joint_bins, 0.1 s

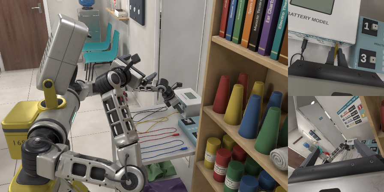R joints 81 17 -29 124 -119 74 59, 369 41 1302, 49 87 -7, 77 -47 -42, 110. L joints 61 56 -55 79 -126 68 34, 605 425 890, 54 15 -83, 26 -97 0, 11. Torso joints 360. Base. Camera 347 -863 1635, 3 89 -45, 100 -4 1

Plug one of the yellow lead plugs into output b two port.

128 128 128 128 128 128 128 255 128 127 128 127 128 128 127 0 128 128 128 128
